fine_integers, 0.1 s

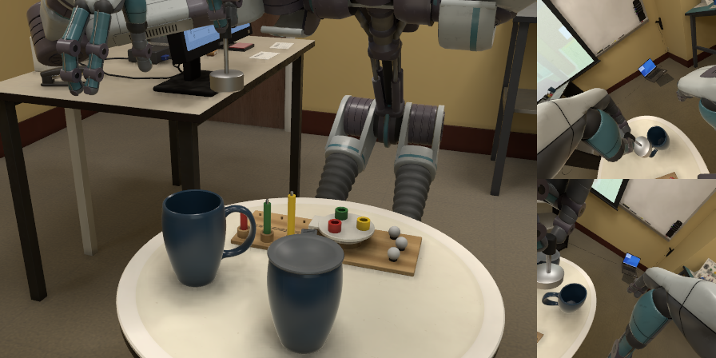R 645 -253 280, 0 0 -100, 100 0 0, 119, tips 21 -13 152, 30 130 154, 6 130 155. L 631 -82 366, -1 1 -100, -99 -15 1, 1, tips 22 -42 152, 25 -73 154, 9 -56 79. Camera 1346 269 474, -85 -35 -40, -38 93 1
64544,-25350,27958,22209,22207,-7,11900,2127,-1345,15195,2996,12955,15362,572,13024,15452,63104,-8238,36565,-23870,20419,264,136,2150,-4234,15241,2483,-7265,15443,869,-5556,7887

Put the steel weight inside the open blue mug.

64554,-25322,27963,22213,22211,1,11900,2126,-1344,15195,2996,12954,15362,572,13023,15453,67393,-9525,35113,-23362,21056,158,0,2339,-5717,14778,2695,-5763,14920,870,-5565,7889
